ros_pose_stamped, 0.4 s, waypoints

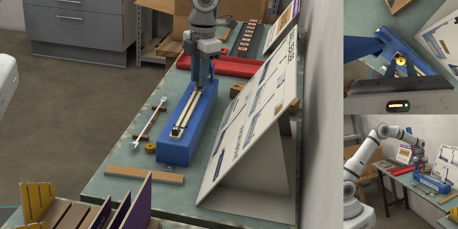R 700 -75 91, 0 0 -100, 45 -89 0, 28. Base. Camera 506 -1198 592, 10 88 -47, 100 -9 4
pose: {position: {x: 0.7001, y: -0.0751, z: 0.0912}, orientation: {x: -0.973, y: -0.232, z: 0.000, w: 0.002}}
gripper: {position: 0.0281}
base: {forward: 0.0000, left: 0.0000, turn_left: 0.000}

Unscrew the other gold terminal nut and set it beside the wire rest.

pose: {position: {x: 0.7032, y: -0.0783, z: 0.0910}, orientation: {x: -0.757, y: -0.654, z: -0.001, w: 0.004}}
gripper: {position: 0.0205}
